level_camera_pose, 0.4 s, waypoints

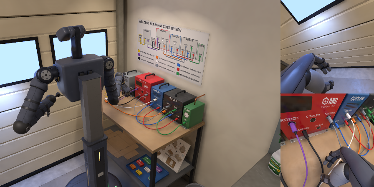R -124 998 1998, -26 93 25, 91 33 -25, 23, tips 15 28 125, 24 66 125, 6 66 125, -10 41 66, -21 39 60. L -712 952 1527, -2 98 19, 93 9 -36, 23, tips 15 -28 124, 23 -66 125, 6 -66 125, -10 -40 66, -21 -39 59. Base. Camera 1938, 1 44 90, 100 -3 0
R469750749474593525591533475023t500500500i500500500m500500500r500500500l500500500 L322738632498598519593509464023t500500500i500500500m500500500r500500500l500500500 B500500500

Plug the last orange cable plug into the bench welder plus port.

R469749749473593525591533475023r500500499 L322738631498598519593509464024l500500499 B564501510
